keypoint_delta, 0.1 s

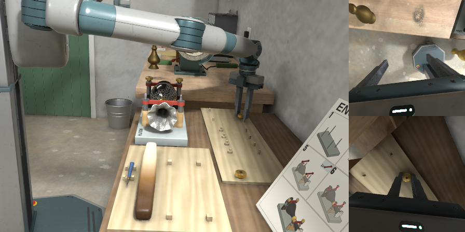R 292 407 1235, 0 100 0, 72 0 -69, 29. L -240 160 1629, 0 100 0, 27 0 -96, 128. Base. Camera 1237, 2 33 94, 100 -5 0

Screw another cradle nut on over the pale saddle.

R492468493520500482481500523 L500500500 B500500500
